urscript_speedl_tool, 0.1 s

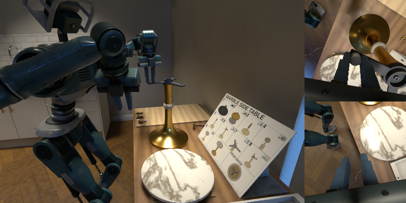R -91 187 477, 3 91 41, 100 -1 -6, 21. L -18 199 848, 1 100 0, 94 -1 35, 19. Base. Camera 559, -1 35 94, 100 4 0

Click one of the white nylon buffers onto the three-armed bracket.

speedl(in_tool([0.000, 0.000, 0.000, 0.00, 0.00, 0.00]), a=5) # right
rq_move(207) # right
speedl(in_tool([0.000, 0.000, 0.000, 0.00, 0.00, 0.00]), a=5) # left
rq_move(176) # left
set_base([0.000, 0.000, 0.00])
